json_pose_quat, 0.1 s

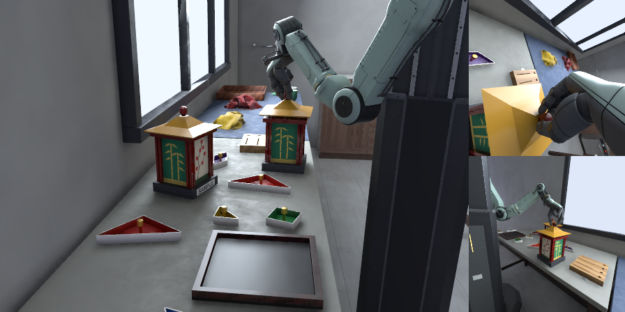R -280 -474 270, -30 26 -92, -64 -77 -1, 14, tips 20 36 149, 31 68 150, 9 71 150, -13 51 68. Base. Camera 1120 59 515, -84 -44 -30, -47 88 0
{"arm": {"position": [-0.280, -0.474, 0.270], "rotation": [0.071, -0.921, 0.333, 0.187], "gripper": 0.014, "thumb": [0.020, 0.036, 0.149], "index": [0.031, 0.068, 0.150], "middle": [0.009, 0.071, 0.150], "ring": [-0.013, 0.051, 0.068]}, "base": [0.000, 0.000, 0.000]}

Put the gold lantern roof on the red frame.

{"arm": {"position": [-0.280, -0.474, 0.263], "gripper": 0.000, "thumb": [0.020, 0.053, 0.144], "index": [0.029, 0.061, 0.147], "middle": [0.008, 0.061, 0.145]}}
